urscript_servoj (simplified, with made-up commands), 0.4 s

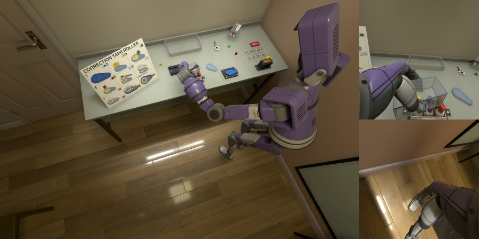R joints 12 20 -42 38 -130 23 -8, 76 -242 410, 48 19 -86, -87 -1 -49, 96, tips 15 -12 123, 21 106 124, 4 106 125, -13 107 122. L joints 70 33 -22 67 75 -67 7, 640 208 953, -9 -61 -79, -99 14 0, 54, tips 15 -11 124, 21 -80 125, 4 -80 125, -13 -80 122. Torso joints 447. Base. Camera 142 814 1917, 25 -28 -93, -66 -75 5
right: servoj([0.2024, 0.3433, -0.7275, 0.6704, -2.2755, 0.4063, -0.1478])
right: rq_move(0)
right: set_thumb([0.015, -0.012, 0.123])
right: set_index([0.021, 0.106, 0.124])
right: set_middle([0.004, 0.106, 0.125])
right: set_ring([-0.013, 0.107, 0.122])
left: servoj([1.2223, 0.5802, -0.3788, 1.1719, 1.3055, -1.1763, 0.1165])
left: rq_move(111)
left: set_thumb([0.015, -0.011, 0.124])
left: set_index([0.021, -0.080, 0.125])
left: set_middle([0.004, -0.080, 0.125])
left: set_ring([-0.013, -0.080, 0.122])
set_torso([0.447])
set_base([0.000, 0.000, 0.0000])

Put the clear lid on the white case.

left: servoj([1.3228, 0.4897, -0.4227, 1.0086, 1.4008, -1.3105, -0.1352])
left: rq_move(149)
left: set_thumb([0.015, -0.026, 0.122])
left: set_index([0.021, -0.071, 0.124])
left: set_middle([0.004, -0.075, 0.124])
left: set_ring([-0.013, -0.078, 0.122])
set_base([0.000, 0.000, -0.0001])
